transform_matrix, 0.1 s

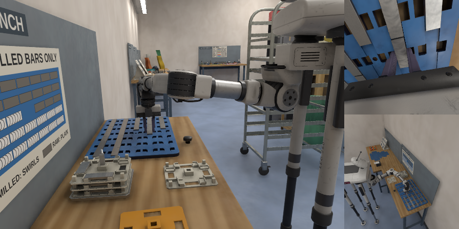R 767 -161 22, 0 0 -100, -96 -27 0, 24. Base. Camera 462 926 377, 17 -95 -24, -99 -17 -3
matrix: 0.268 -0.963 -0.002 0.767 -0.963 -0.268 -0.003 -0.161 0.002 0.002 -1.000 0.022; gripper: 0.024
base: 0.000 0.000 0.000

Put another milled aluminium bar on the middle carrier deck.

matrix: 0.269 -0.963 -0.002 0.767 -0.963 -0.269 -0.002 -0.161 0.002 0.002 -1.000 0.029; gripper: 0.016
